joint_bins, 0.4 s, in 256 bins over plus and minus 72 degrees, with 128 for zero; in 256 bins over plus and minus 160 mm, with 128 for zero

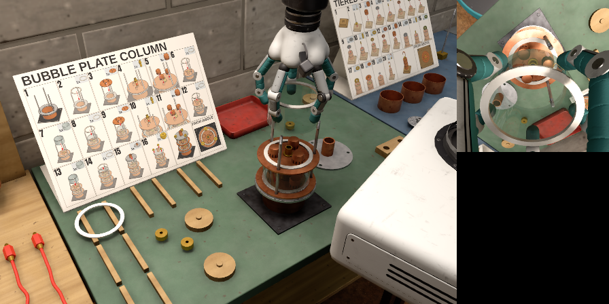R joints 16 8 135 0 37 1, 408 -96 253, 0 0 -100, 96 -28 0, 94, tips 0 -56 147, 52 -17 147, 32 44 147, -32 44 147, -53 -17 147. Torso joints 813. Base. Camera 38 544 679, 51 -62 -60, -77 -64 0

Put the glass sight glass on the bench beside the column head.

140 124 120 128 140 116 128 128 128 128 128 128 128 128 128 128 128 128 128 128 128 128 128 128 128 128
